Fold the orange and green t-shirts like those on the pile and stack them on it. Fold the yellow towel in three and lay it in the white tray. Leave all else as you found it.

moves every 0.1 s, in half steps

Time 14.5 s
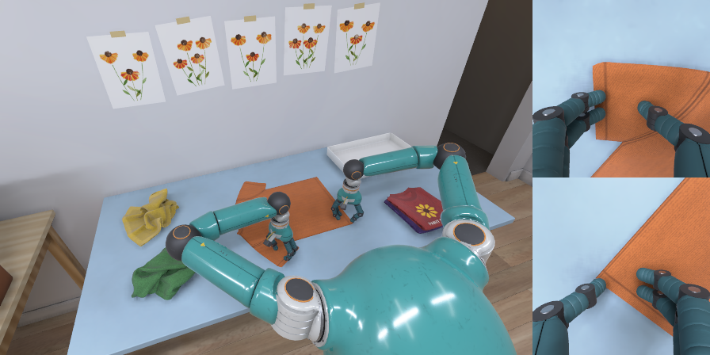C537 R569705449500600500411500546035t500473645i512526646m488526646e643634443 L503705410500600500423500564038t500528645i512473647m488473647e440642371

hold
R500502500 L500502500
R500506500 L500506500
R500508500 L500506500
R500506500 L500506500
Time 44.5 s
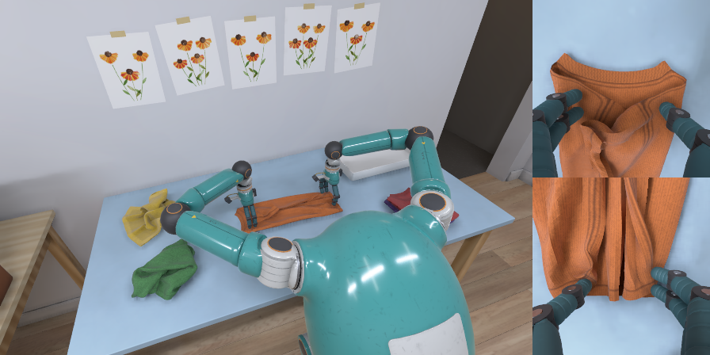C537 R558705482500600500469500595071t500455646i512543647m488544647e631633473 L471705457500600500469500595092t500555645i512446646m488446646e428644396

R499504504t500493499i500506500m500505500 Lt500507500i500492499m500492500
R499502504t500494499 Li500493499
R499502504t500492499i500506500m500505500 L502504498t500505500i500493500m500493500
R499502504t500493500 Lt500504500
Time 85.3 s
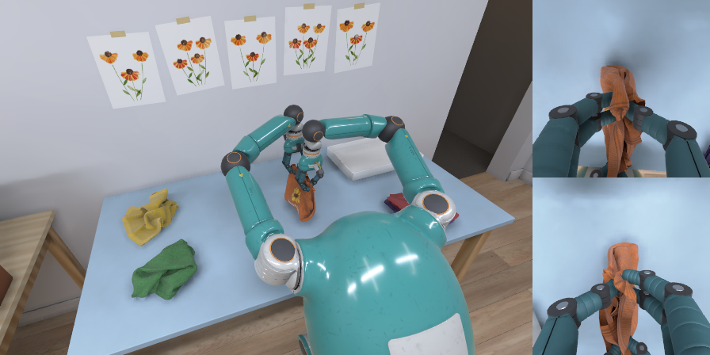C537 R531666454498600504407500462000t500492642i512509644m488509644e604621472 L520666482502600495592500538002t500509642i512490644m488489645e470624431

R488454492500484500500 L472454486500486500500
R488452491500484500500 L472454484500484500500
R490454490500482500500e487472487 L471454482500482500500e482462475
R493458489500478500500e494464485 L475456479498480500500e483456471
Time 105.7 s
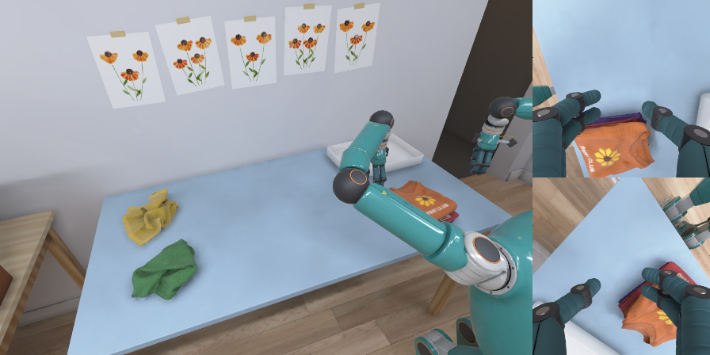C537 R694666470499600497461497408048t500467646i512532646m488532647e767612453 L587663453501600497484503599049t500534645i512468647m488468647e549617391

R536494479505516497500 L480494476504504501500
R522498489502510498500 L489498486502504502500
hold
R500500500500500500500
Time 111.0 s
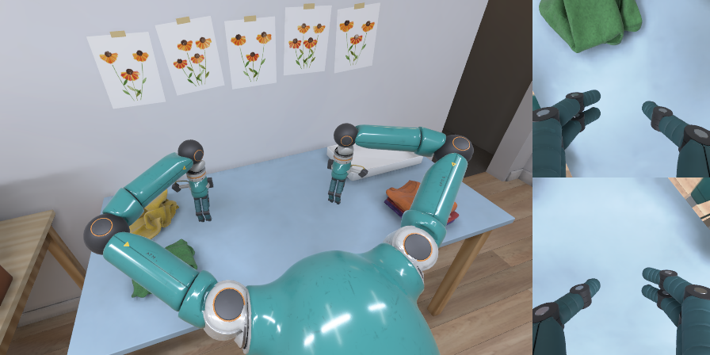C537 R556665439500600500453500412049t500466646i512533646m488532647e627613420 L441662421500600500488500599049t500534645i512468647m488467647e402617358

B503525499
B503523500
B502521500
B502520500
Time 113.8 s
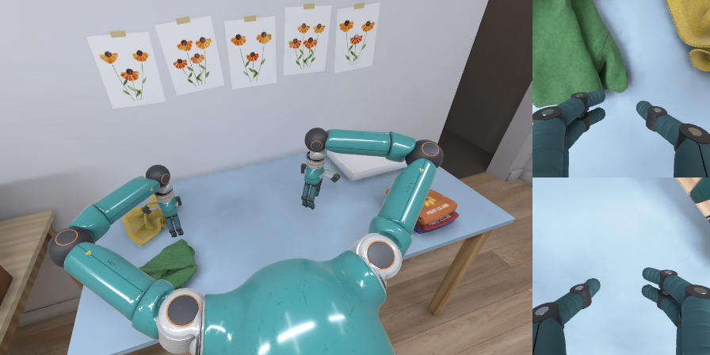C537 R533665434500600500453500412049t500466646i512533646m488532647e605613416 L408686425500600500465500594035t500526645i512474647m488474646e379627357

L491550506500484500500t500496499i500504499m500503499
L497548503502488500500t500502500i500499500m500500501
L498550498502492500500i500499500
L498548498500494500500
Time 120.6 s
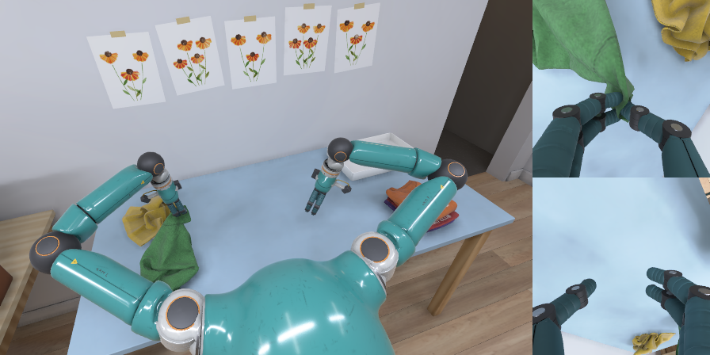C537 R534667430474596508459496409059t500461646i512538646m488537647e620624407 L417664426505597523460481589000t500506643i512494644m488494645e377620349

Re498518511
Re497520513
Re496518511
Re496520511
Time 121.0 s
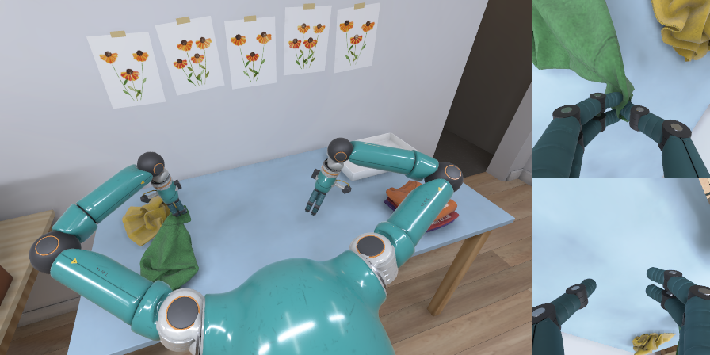C537 R534667430474596508459496409059t500461646i512538646m488537647e620628409 L417664426505597523460481589000t500506643i512494644m488494645e377620349

Re497524513
Re497524513
Re491526516
Re490530519
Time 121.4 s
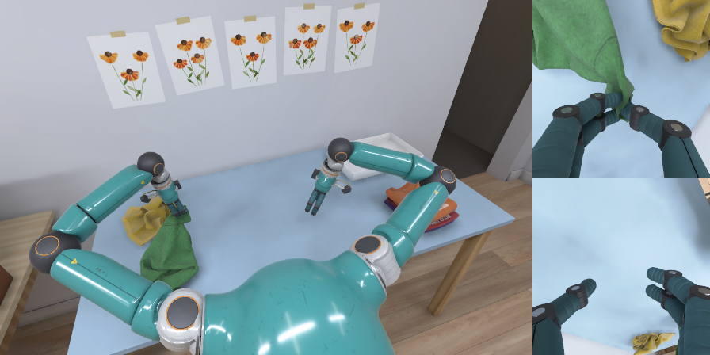C537 R534667430474596508459496409059t500461646i512538646m488537647e619633412 L417664426505597523460481589000t500506643i512494644m488494645e377620349

Re492534518
Re486538522
Re481546527
R500502500500500502500m500501500e486540520 L504486501504502499500
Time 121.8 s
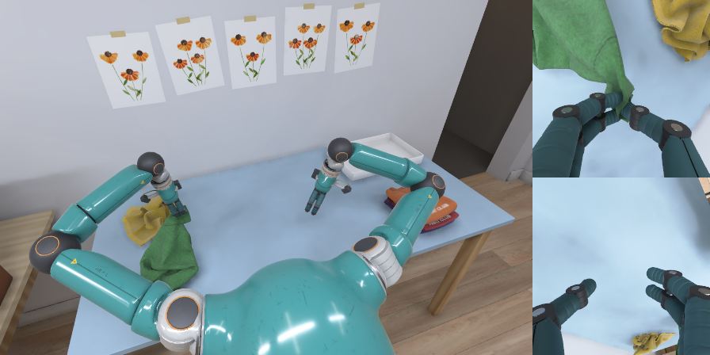C537 R534667430474596508459496409059t500461646i512538646m488537647e616642417 L417664426505597524460480589000t500506643i512494644m488494645e377620349

R501502496503498505500e506522499 L513460501510504500500
R503502493504496507500e522502481 L521438501514504499500
R503504493504496509500 L525430501516504498500
R501504494504496509500 L525432502516506500500
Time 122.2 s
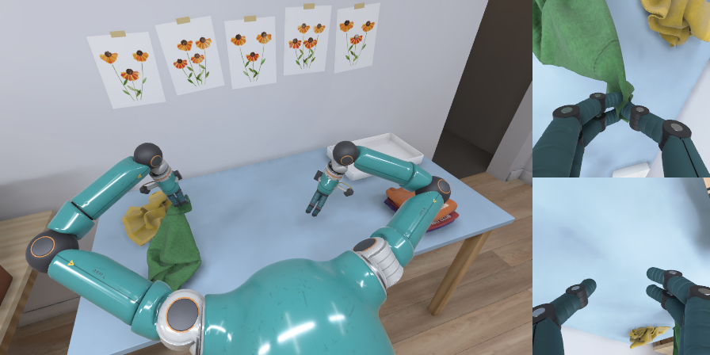C537 R534668429467594510461496408059t500461646i512538646m488538647e619644414 L421650427507594534463471588000t500506643i512494644m488494645e378617348

R501504494504496509500 L526434504516506500500
R501504496502496510500 L528434506516506498500
R501504496504496509500 L530434505516504498500
R499502496504496509500 L530436505514504499500
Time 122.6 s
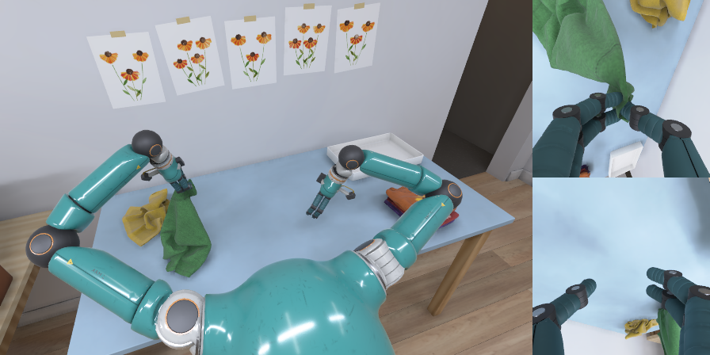C537 R534668428461591512464496407059t500461646i512538646m488538647e624643408 L427638428509590544466462586000t500506643i512494644m488494645e380614348

R499502496504496509500e516506480 L530436504515506501500e513476503
R501504496502496510500 L530436505516506500500e513476501
R501504494502496510500e511524487 L530436505516504498500e513478505
R501504496504496509500 L530438505516504498500e514480507
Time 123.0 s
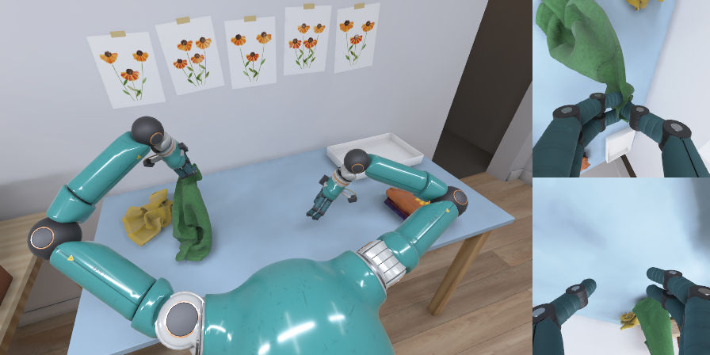C537 R534669427453588513467496406059t500461646i512538646m488538647e627646404 L434622430511583554469451581000t500506643i512494644m488494645e383609350

R501504496504496509500 L532438505516506498500e516480509
R501504496504496509500 L532438505516506500500
R501502496504496509500 L532438505516506500500
R503504495504496509500 L530436505516504500500e517488521
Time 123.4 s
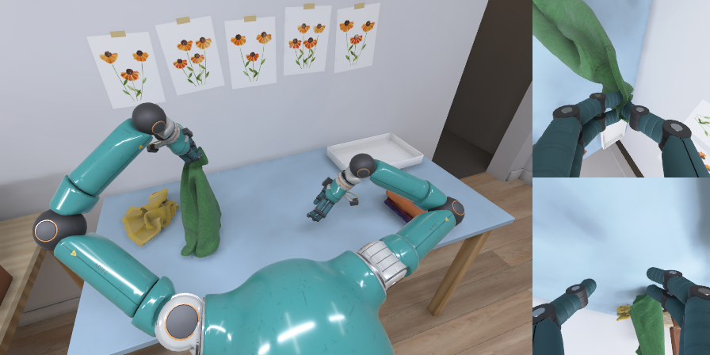C537 R534669426447583514471497404059t500461646i512538646m488538647e628656403 L441607431514576564473441576000t500506643i512494644m488494645e387604352

R503506495502496510500 L530436505516504500500
R503504495502498510500 L530438505515504501500
R503504495504498509500 L530438504515504501500e524486525
R503504495504496509500 L531438503515504503500e527486527
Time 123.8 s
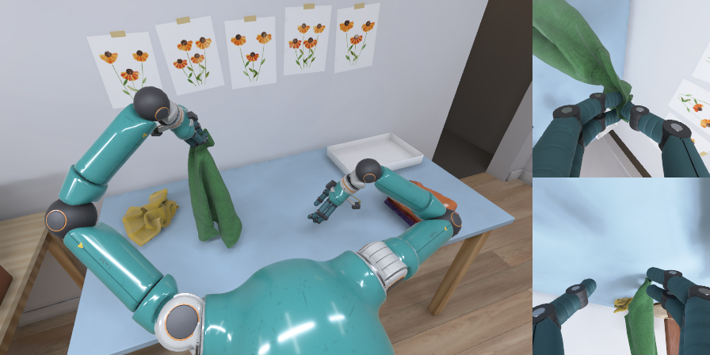C537 R534670425440579515473498404059t500461646i512538646m488538647e628666402 L448593433515568571475433570000t500506643i512494644m488494645e391601357

R501506496504496509500 L530438507515504503500
R501504496504498509500 L530436505515504503500
R503504495503498512500 L530438504515504503500e530484524
R503504493503496512500 L532438505517506502500
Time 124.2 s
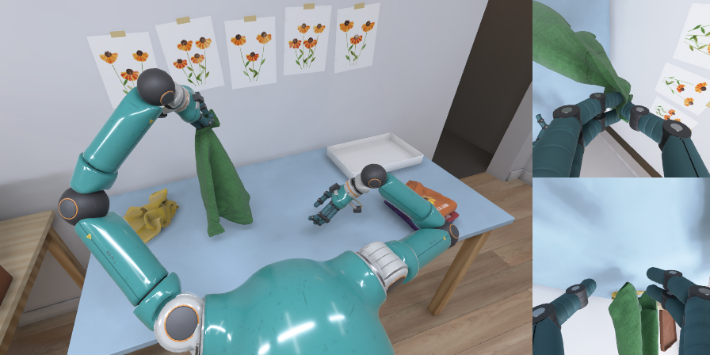C537 R535671424434573515475498403059t500461646i512538646m488538647e628675399 L455579434517560578479425562000t500506643i512494644m488494645e398597361

R503506495504496509500 L532440507517504502500
R503506495505498511500 L532436505517504502500
R503504493505498511500 L532438505517504502500e537484520
R503504495504496509500 L530446505515504503500e535488521
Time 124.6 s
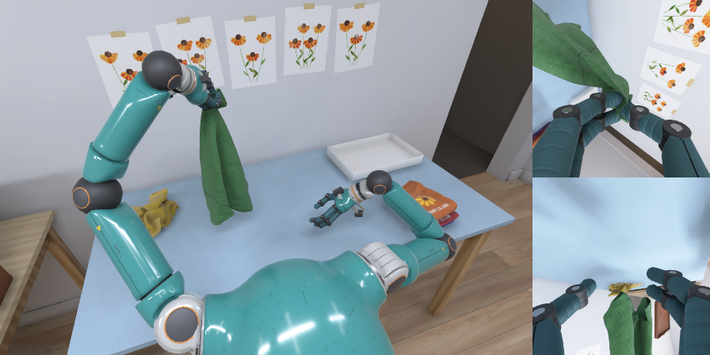C537 R535672422428567516477500403059t500461646i512538646m488538647e627684394 L462566435518551584483417553000t500506643i512494644m488494645e406592365

R502504498504498507500 L522458505511504502500
R502502498501500506500 L515470501508502500500
hold
hold
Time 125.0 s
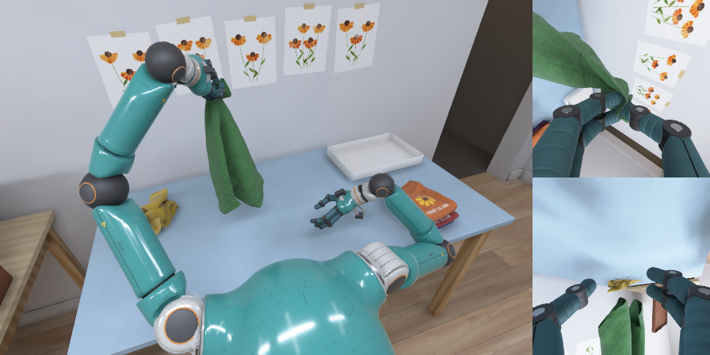C537 R535672422425564517478500402059t500461646i512538646m488538647e626689392 L465560436519547586484415550000t500506643i512494644m488494645e410590366

hold
hold
hold
hold
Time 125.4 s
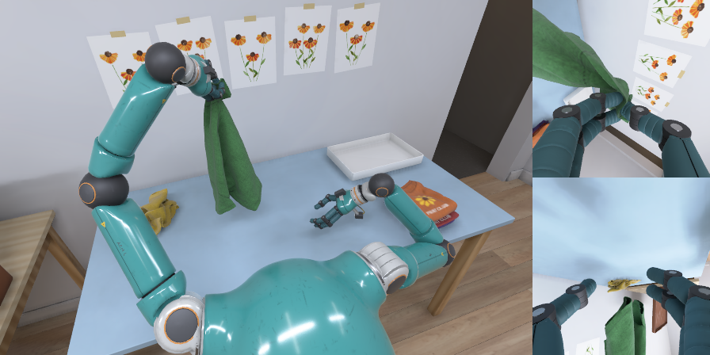C537 R535672422425564517478500402059t500461646i512538646m488538647e626689392 L464560436519547586484415550000t500506643i512494644m488494645e410590366

hold
hold
hold
hold
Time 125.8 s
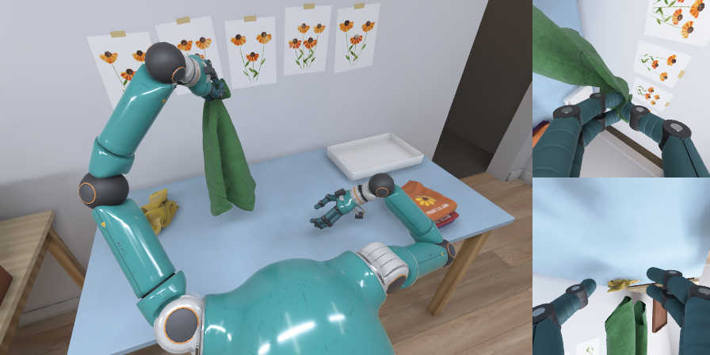C537 R535672422425564517478500402059t500461646i512538646m488538647e626689392 L464561436519547586484415550000t500506643i512494644m488494645e410590366

hold
hold
hold
hold
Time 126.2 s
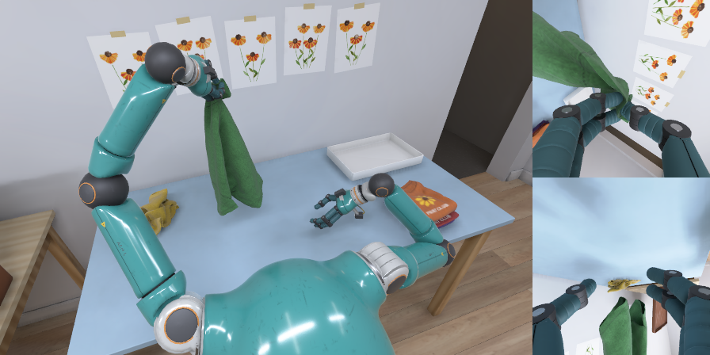C537 R535672422425564517478500402059t500461646i512538646m488538647e626689392 L464561436519547586484415550000t500506643i512494644m488494645e410590366

hold
hold
hold
hold
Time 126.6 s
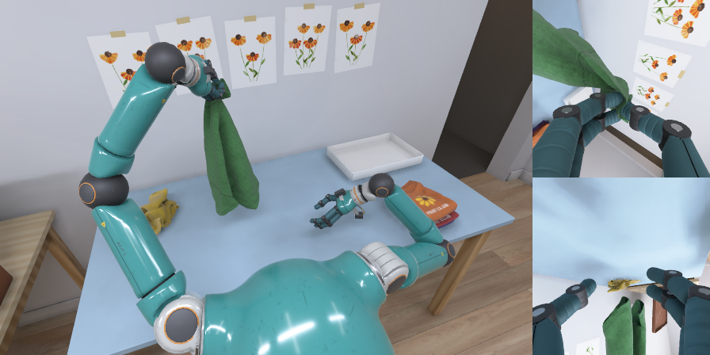C537 R535672422425564517478500402059t500461646i512538646m488538647e626689392 L464561436519547586484415550000t500506643i512494644m488494645e410590366

hold
hold
hold
hold
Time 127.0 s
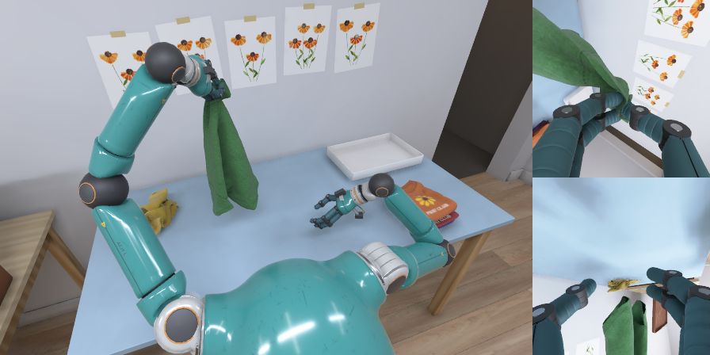C537 R535672422425564517478500402059t500461646i512538646m488538647e626689392 L464561436519547586484415550000t500506643i512494644m488494645e410590366

hold
hold
hold
hold
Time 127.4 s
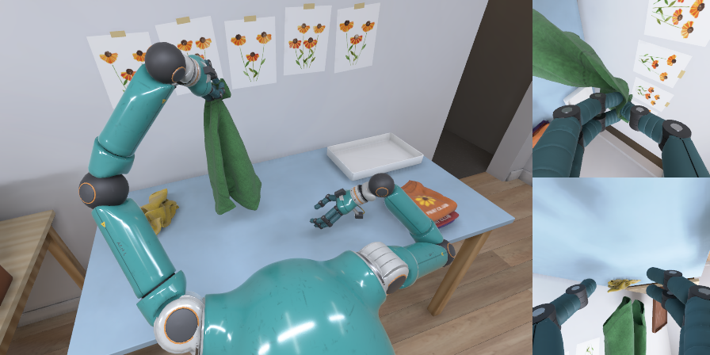C537 R535672422425564517478500402059t500461646i512538646m488538647e626689392 L464561436519547586484415550000t500506643i512494644m488494645e410590366

hold
hold
hold
hold
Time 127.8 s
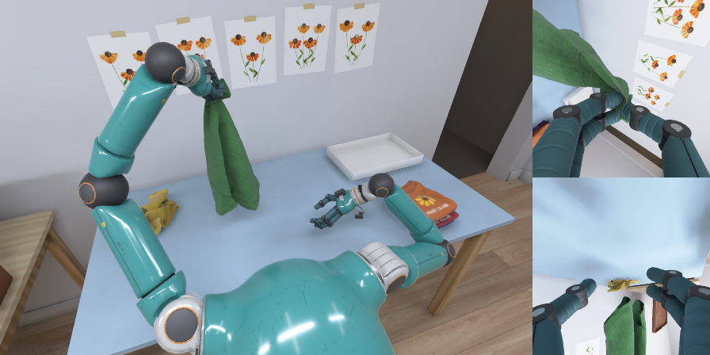C537 R535672422425564517478500402059t500461646i512538646m488538647e626689392 L464561436519547586484415550000t500506643i512494644m488494645e410590366

hold
hold
hold
hold
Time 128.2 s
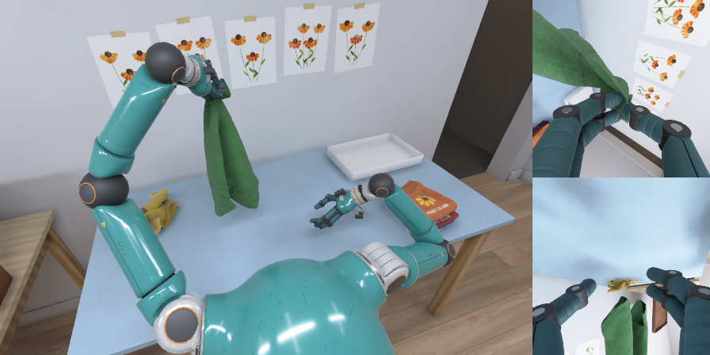C537 R535672422425564517478500402059t500461646i512538646m488538647e626689392 L464561436519547586484415550000t500506643i512494644m488494645e410590366

hold
hold
hold
hold
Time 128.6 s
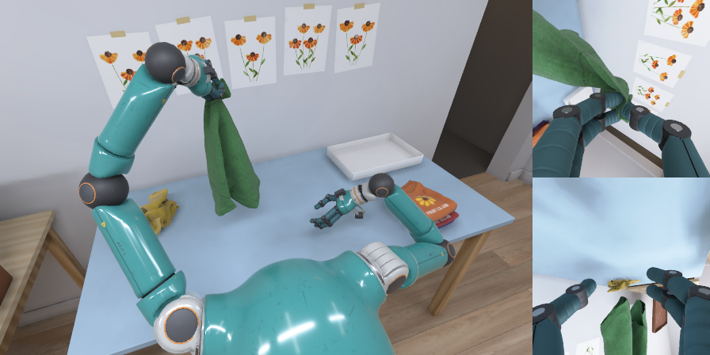C537 R535672422425564517478500402059t500461646i512538646m488538647e626689392 L464561436519547586484415550000t500506643i512494644m488494645e410590366

hold
hold
hold
hold
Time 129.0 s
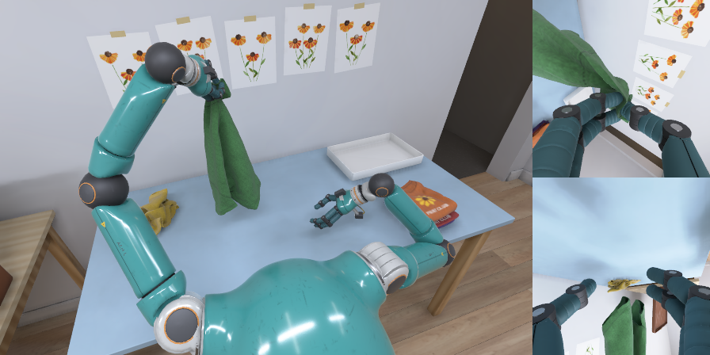C537 R535672422425564517478500402059t500461646i512538646m488538647e626689392 L464561436519547586484415550000t500506643i512494644m488494645e410590366

hold
hold
hold
hold
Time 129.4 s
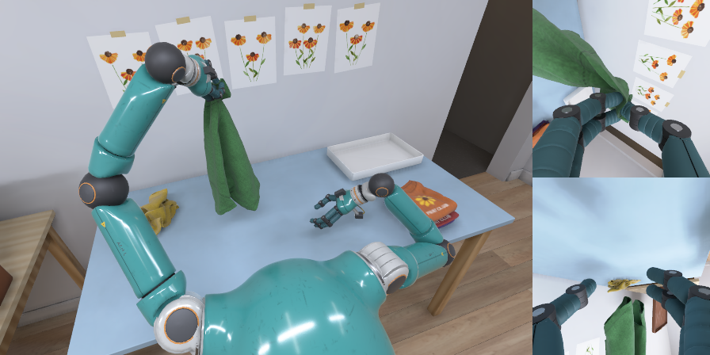C537 R535672422425564517478500402059t500461646i512538646m488538647e626689392 L464561436519547586484415550000t500506643i512494644m488494645e410590366

hold
hold
hold
hold
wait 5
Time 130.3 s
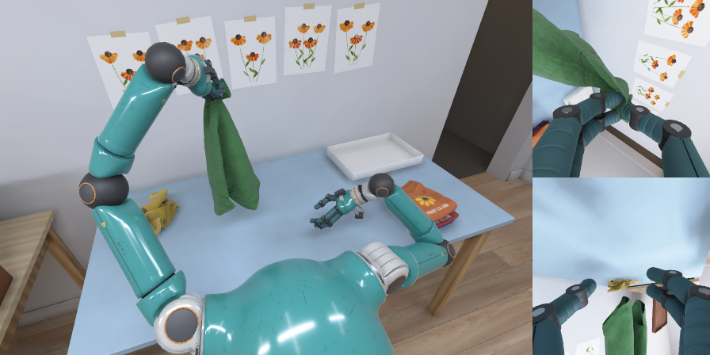C537 R535672422425564517478500402059t500461646i512538646m488538647e626689392 L464561436519547586484415550000t500506643i512494644m488494645e410590366

hold
hold
hold
hold
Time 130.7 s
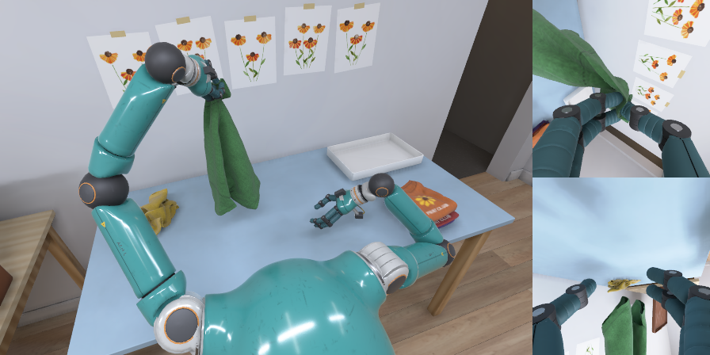C537 R535672422425564517478500402059t500461646i512538646m488538647e626689392 L464561436519547586484415550000t500506643i512494644m488494645e410590366

hold
hold
L500500502
L501502506
L501506514
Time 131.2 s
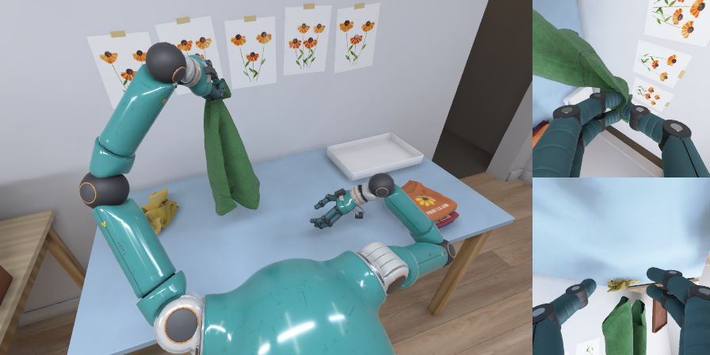C537 R535672422425564517478500402059t500461646i512538646m488538647e626689392 L465561436519547586484415550000t500506643i512494644m488494645e410590366

L501510522
L500514529
L500514529
L500514529
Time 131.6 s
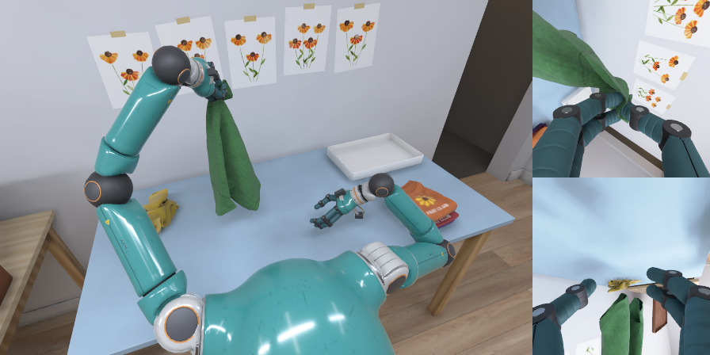C537 R535672422425564517478500402059t500461646i512538646m488538647e626689392 L465564443519547586483415550000t500506643i512494644m488494645e410592369

L500514529500502502500
L501516531
L502514528
L502514528
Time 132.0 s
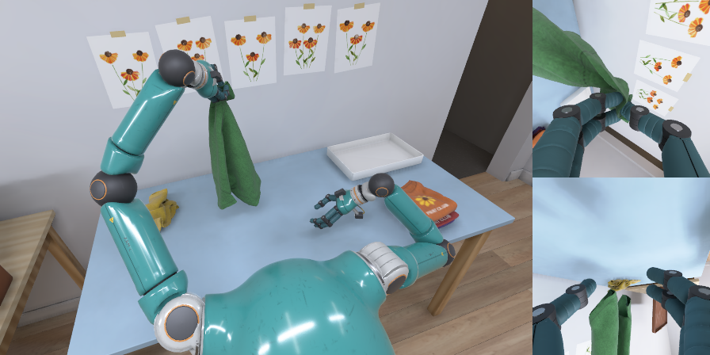C537 R535672422425564517478500402059t500461646i512538646m488538647e626689392 L465567449519547586485415550000t500506643i512494644m488494645e411594371

L500514529
L501514531
L503514530
L503514530
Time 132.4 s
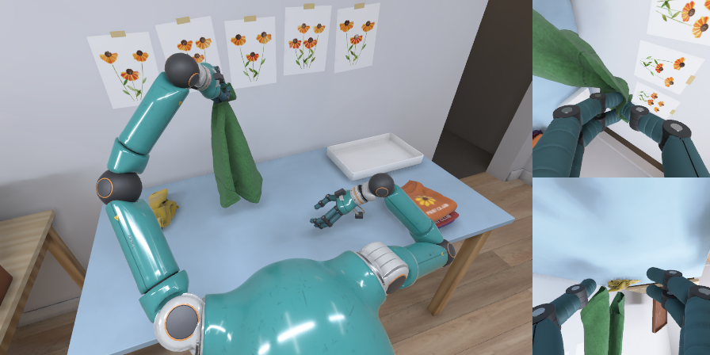C537 R535672422425564517478500402059t500461646i512538646m488538647e626689392 L466570456519547586485415550000t500506643i512494644m488494645e412596374

L500514529
L500514529
L500514529
L502514528
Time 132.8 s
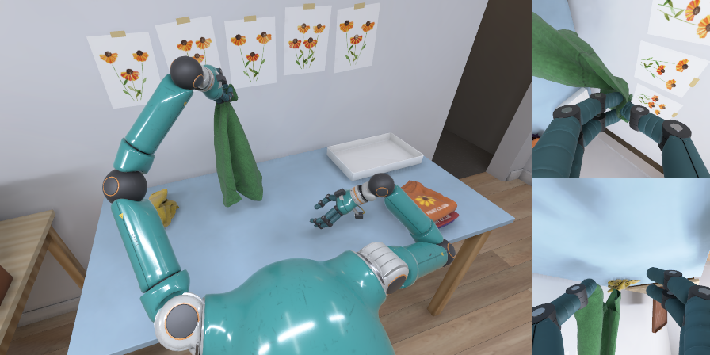C537 R535672422425564517478500402059t500461646i512538646m488538647e626689392 L466573462519547586485415550000t500506643i512494644m488494645e414598377

L501510522
L499506515
L499504506
L500502502
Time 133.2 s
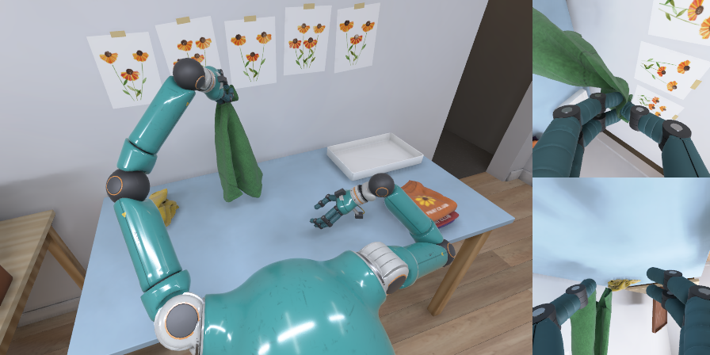C537 R535672422425564517478500402059t500461646i512538646m488538647e626689392 L466575465519547586485415550000t500506643i512494644m488494645e415599378

hold
hold
hold
hold
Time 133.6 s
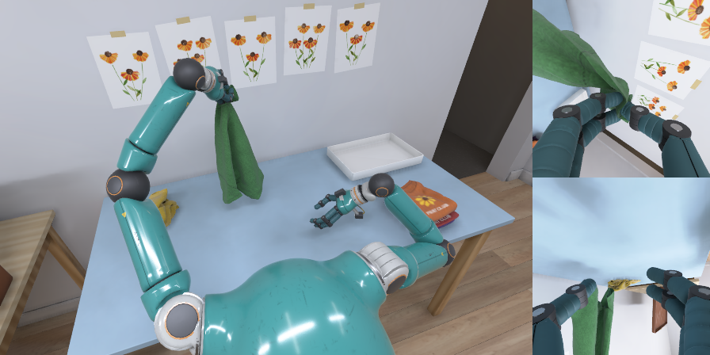C537 R535672422425564517478500402059t500461646i512538646m488538647e626689392 L466575465519547586485415550000t500506643i512494644m488494645e415599378

hold
hold
R498500500500498500500
R492500502
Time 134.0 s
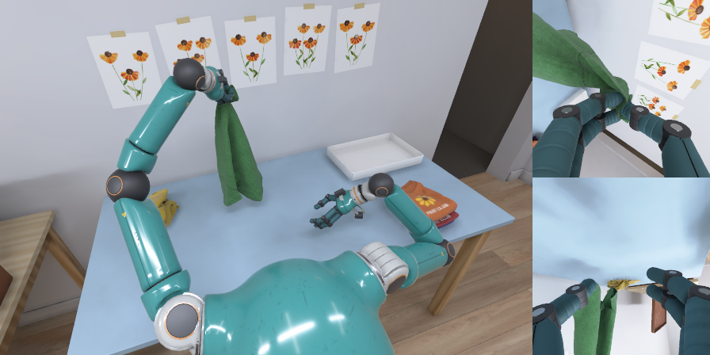C537 R535672422425564516479500402059t500461646i512538646m488538647e626689392 L466575465519547586485415550000t500506643i512494644m488494645e415599378

R484498504498498500500
R479498505
R472498504498498500500
R466498506497496503500e484492530
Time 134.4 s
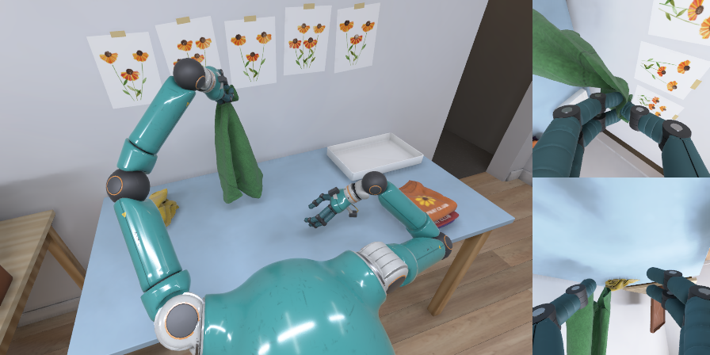C537 R529672423425564514480498402059t500461646i512538646m488538647e625686396 L466575465519547586485415550000t500506643i512494644m488494645e415599378

R463498506497496503500e481492533
R459498507496496501500e480482537
R455498508496496499500e479474542
R452500507496496499500 L500500500
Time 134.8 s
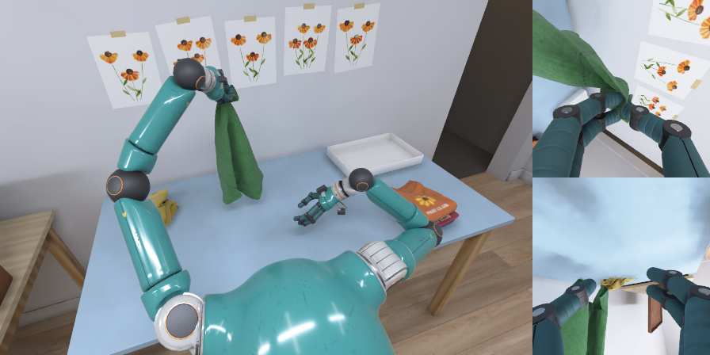C537 R520672425424565509484495401059t500461646i512538646m488538647e621682405 L466575465519547586485415550000t500506643i512494644m488494645e415599378

R450502507497498497500
R453504509497500497500e478462540
R453504511497500497500e482458537
R456508512497502495500e479456535
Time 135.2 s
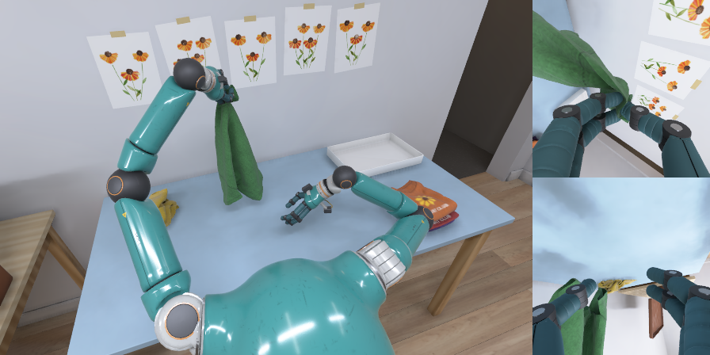C537 R509673427426567507484493402059t500461646i512538646m488538647e616674414 L466575465519547586485415550000t500506643i512494644m488494645e415599378

R458510514497504495500e478454532
R463510517499506494500e481452527
R468512520501506494500e483450524
R474514522500508492500e486448522
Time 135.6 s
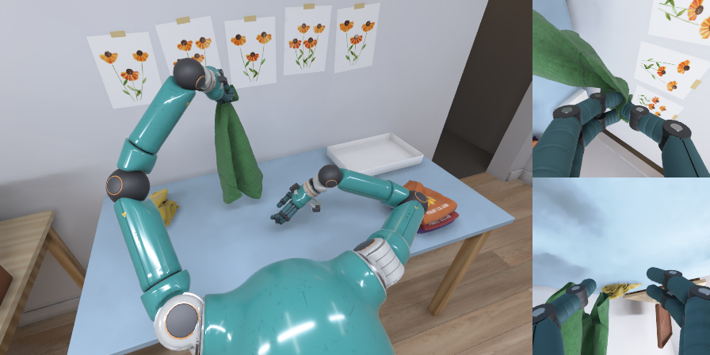C537 R501676431431571510479493402059t500461646i512538646m488538647e612663420 L466575465519547586485415550000t500506643i512494644m488494645e415599378

R479514523500510492500e488446517
R483512526501512494500e491452512
R491512531501512496500e493452506
R495512532503512495500e495452503
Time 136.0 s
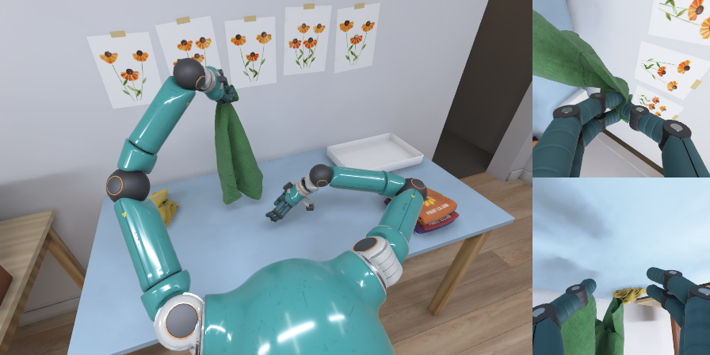C537 R499679437435575516470495405059t500461646i512538646m488538647e609652423 L466575465519547586485415550000t500506643i512494644m488494645e415599378

R499508531503512495500e497458503
R503508532501512496500e496464501 Le500500498
R505506532502512498500e500466498
R507504529503512497500e500468498
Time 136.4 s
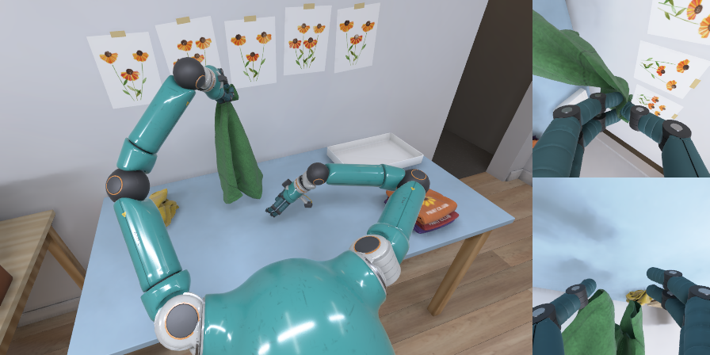C537 R499680444439576522463497407059t500461646i512538646m488538647e609644423 L466574465520547586485415550000t500506643i512494644m488494645e415598378

R508508525503512497500e499476496
R508504525502510498500e501474496
R508502519502506500500e499484496
R507498515502506500500e505486495
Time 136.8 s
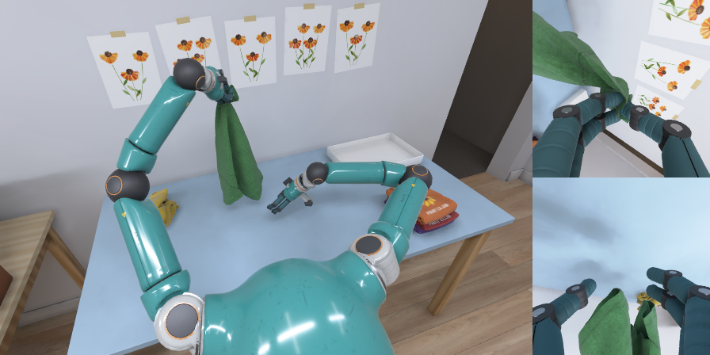C537 R501681449442576528456500410059t500461646i512538646m488538647e609639422 L466575465519547586485415550000t500506643i512494644m488494645e415599378

R504500509e502490498
R501502506500502500500e500498500
hold
hold
hold
